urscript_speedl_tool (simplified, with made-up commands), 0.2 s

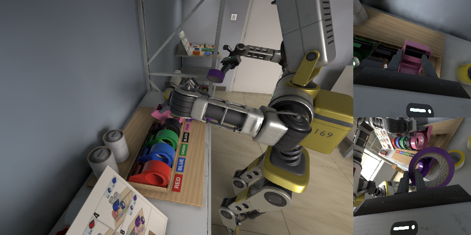R 282 346 934, -59 46 -67, -55 37 74, 17. L -72 472 725, -69 71 12, 13 -4 99, 50. Base. Camera 605, 0 59 80, 100 -1 0

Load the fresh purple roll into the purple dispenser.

right: speedl(in_tool([0.000, 0.000, 0.000, 0.00, 0.00, 0.00]), a=5)
right: rq_move(255)
left: speedl(in_tool([-0.042, -0.004, 0.047, -0.01, -0.09, -0.01]), a=5)
left: rq_move(185)
set_base([0.000, 0.000, 0.00])
